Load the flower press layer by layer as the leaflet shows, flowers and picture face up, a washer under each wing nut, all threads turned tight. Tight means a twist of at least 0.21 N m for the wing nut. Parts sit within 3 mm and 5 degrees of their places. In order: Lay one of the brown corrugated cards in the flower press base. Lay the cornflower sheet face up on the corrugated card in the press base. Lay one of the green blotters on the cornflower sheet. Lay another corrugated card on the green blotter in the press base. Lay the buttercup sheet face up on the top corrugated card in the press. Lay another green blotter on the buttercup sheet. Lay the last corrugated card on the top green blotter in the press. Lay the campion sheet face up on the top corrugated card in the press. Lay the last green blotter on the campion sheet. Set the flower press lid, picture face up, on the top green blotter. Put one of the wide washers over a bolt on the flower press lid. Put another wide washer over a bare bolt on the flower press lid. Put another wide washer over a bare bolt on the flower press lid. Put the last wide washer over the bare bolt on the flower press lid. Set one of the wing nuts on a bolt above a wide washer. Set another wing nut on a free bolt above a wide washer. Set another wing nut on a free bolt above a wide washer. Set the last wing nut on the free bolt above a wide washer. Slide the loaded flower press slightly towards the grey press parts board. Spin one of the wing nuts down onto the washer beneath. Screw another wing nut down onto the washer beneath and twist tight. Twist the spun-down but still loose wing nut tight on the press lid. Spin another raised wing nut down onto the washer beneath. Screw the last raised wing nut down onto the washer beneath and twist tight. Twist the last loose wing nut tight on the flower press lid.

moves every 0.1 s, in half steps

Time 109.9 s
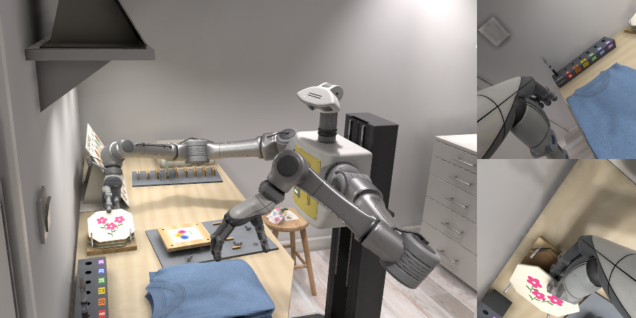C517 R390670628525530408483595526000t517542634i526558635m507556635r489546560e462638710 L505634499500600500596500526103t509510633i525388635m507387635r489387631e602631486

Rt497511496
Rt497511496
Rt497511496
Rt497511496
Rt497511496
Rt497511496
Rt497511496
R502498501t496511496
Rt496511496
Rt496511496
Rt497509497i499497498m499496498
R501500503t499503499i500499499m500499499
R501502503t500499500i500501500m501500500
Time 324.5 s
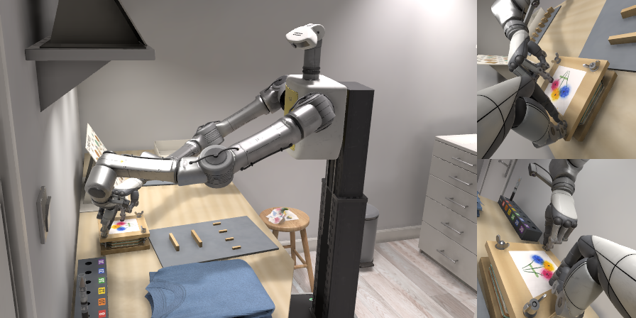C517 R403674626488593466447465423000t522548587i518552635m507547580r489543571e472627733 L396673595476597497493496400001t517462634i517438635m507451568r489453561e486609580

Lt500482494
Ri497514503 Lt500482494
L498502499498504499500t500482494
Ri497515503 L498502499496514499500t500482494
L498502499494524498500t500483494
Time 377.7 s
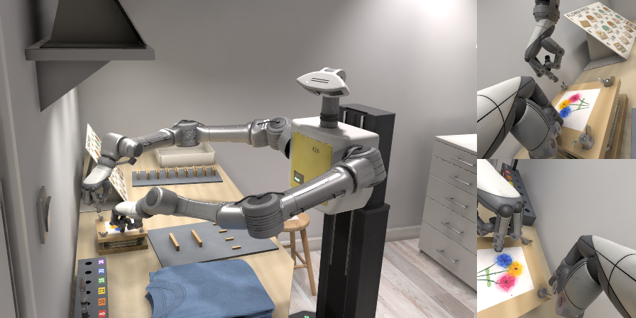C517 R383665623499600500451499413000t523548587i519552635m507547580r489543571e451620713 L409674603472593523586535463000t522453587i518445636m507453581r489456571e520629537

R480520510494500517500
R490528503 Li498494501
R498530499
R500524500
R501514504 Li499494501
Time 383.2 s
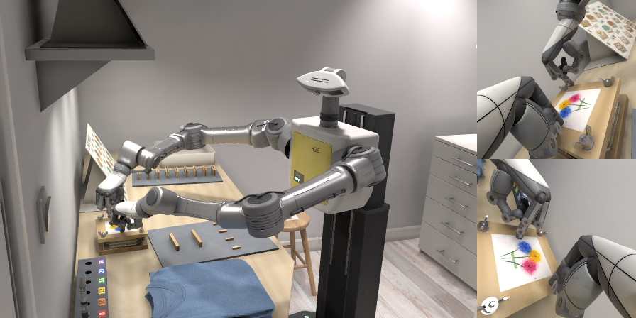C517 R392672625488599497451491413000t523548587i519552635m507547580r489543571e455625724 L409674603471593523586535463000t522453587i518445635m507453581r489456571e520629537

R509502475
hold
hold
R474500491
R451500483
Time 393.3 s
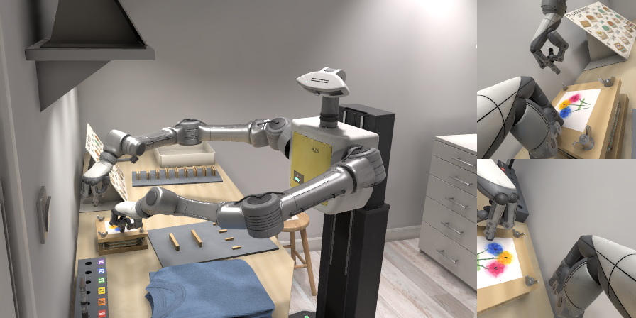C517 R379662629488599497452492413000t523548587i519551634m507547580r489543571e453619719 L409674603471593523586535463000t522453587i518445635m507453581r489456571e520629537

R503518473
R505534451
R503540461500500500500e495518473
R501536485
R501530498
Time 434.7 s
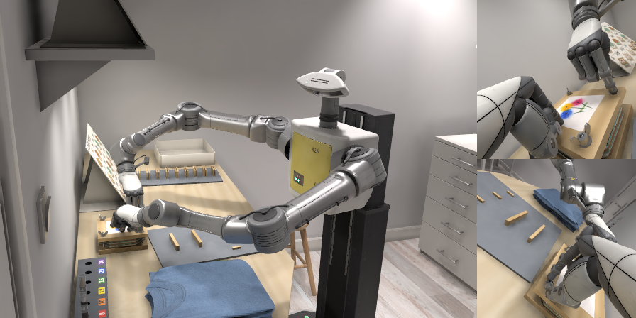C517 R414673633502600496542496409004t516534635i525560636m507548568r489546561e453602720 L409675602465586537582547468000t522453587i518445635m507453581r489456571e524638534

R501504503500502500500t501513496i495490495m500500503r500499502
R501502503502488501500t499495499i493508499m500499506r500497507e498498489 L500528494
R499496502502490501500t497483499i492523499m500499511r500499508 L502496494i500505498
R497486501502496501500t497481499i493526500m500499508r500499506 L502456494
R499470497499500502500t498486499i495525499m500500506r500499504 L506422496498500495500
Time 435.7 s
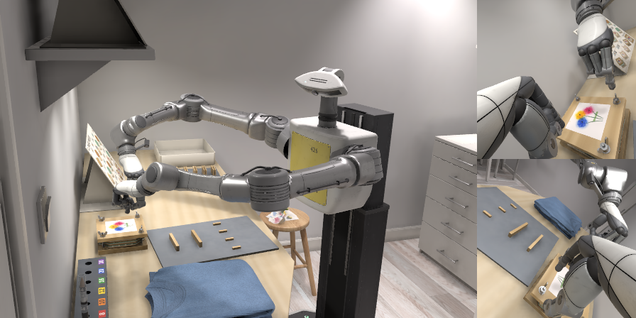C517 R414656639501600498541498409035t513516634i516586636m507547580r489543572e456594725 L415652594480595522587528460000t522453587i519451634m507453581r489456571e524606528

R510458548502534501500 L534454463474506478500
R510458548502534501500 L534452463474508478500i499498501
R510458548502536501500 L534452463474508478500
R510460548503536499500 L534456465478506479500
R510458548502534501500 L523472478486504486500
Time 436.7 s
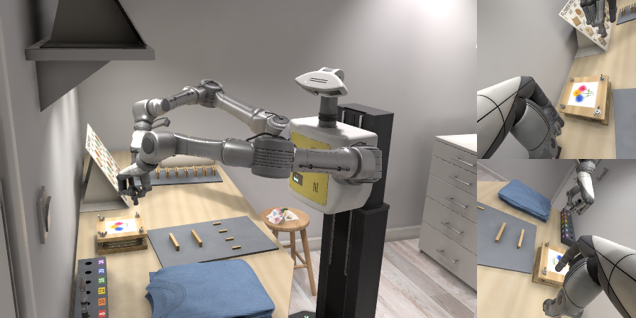C517 R417641658500600499497499400034t513516634i516586636m507547580r489543572e473583749 L424641583500600500587500451000t522453587i519449634m507453581r489456571e525586530

hold
R504496499
R504496499
R506494500 L503498497
R506494500
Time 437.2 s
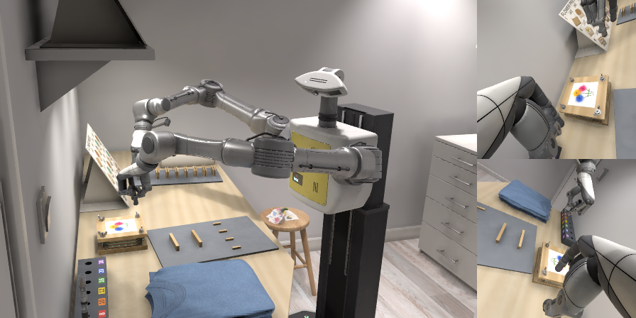C517 R417641658500600499497499400034t513516634i516586636m507547580r489543572e473582749 L424640583500600500587500451000t522453587i519449634m507453581r489456571e525586530

L503498497
hold
L503500499
hold
hold
hold
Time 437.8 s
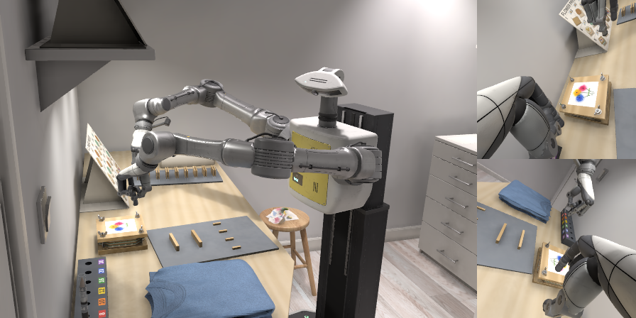C517 R418640658500600499497499400034t513516634i516586636m507547580r489543572e473582749 L424641583500600500587500451000t522453587i519449634m507453581r489456571e525586530

hold
hold
hold
hold
hold
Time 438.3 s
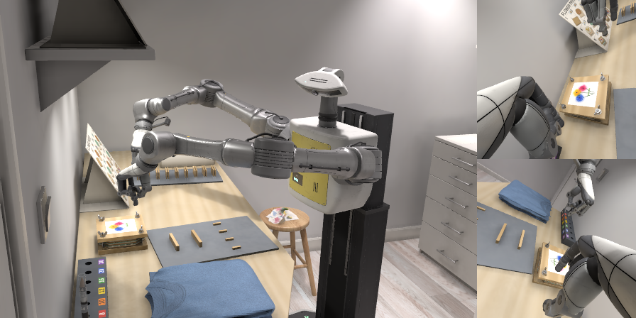C517 R418640658500600499497499400034t513516634i516586636m507547580r489543572e473582749 L424641583500600500587500451000t522453587i519449634m507453581r489456571e525586530

done
